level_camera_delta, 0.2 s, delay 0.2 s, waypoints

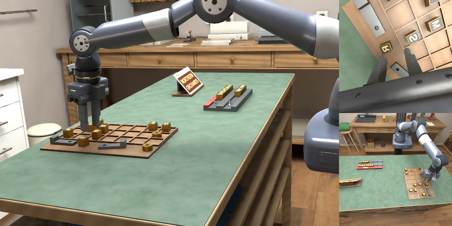R -233 320 1101, -7 100 5, 51 -1 86, 36. Base. Camera 1243, -2 26 96, 100 6 0

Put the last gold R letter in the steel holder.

R484507486500494501500 B500500500
